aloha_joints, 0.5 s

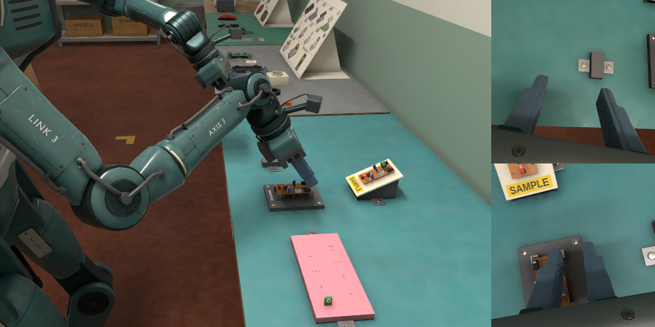R joints 31 5 -36 86 0 -83 -137, 576 -88 72, 55 -7 -83, -13 -99 0, 20. L joints 63 53 -82 116 -140 62 56, 502 170 133, 57 -17 -81, -28 -96 1, 50. Torso joints 451. Base. Camera 279 -791 494, 21 86 -46, 97 -23 1
[1.093, 0.917, -1.429, 2.025, -2.446, 1.074, 0.980, 0.45, 0.547, 0.090, -0.633, 1.493, -0.007, -1.447, -2.393, 0.19, 0.451, 0.000, 0.000, 0.000]

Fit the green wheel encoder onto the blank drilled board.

[1.094, 0.917, -1.429, 2.025, -2.446, 1.075, 0.980, 0.45, 0.390, 0.364, -0.480, 1.736, 0.162, -1.423, -2.506, 0.19, 0.451, 0.000, 0.000, 0.000]
